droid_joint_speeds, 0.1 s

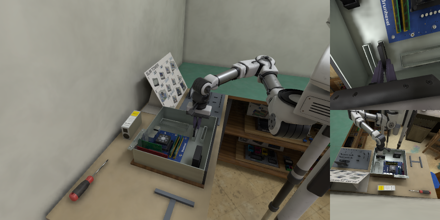R joints 60 103 -86 134 -78 84 -38, 581 50 56, 1 -1 -100, 93 37 1, 9. Torso joints 556. Base. Camera 228 666 623, 56 -61 -56, -73 -68 0

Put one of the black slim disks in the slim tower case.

[0.00, 0.00, 0.00, 0.00, 0.00, 0.00, 0.00, 0.83, 0.000, 0.000, 0.000, 0.00]
